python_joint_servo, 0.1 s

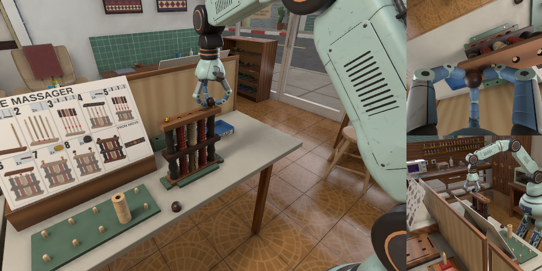R joints 9 27 73 1 73 -49, 551 -85 1079, -1 0 -100, 77 64 0, 36, tips 0 -26 132, 23 13 132, -22 13 132. Torso joints 268. Base. Camera 31 322 1360, 69 -50 -53, -59 -80 -2
arm.servo_j([0.155, 0.466, 1.270, 0.023, 1.271, -0.851])
arm.gripper.move(0.036)
arm.move_thumb(0.000, -0.026, 0.132)
arm.move_index(0.023, 0.013, 0.132)
arm.move_middle(-0.022, 0.013, 0.132)
torso.move(0.268)
base.move(0.000, 0.000, 0.000)

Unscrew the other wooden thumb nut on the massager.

arm.servo_j([0.158, 0.468, 1.267, 0.027, 1.271, -0.346])
arm.move_index(0.022, 0.013, 0.132)
